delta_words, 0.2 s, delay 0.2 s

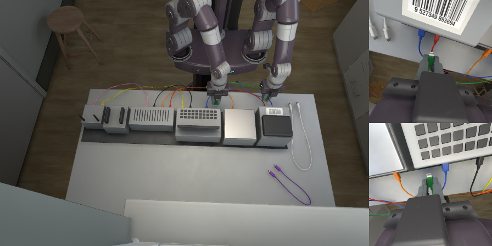R 131 1073 596, 0 99 -11, -100 1 5, 15. L 373 1057 606, 1 100 0, -100 1 -6, 15. Base. Camera 1139, -2 91 41, 100 2 0

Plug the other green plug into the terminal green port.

R left 3 down 18 near 9 tipaway 0 close 7 L left 64 near 2 cw 6 tipleft 1 close 9 B500500500
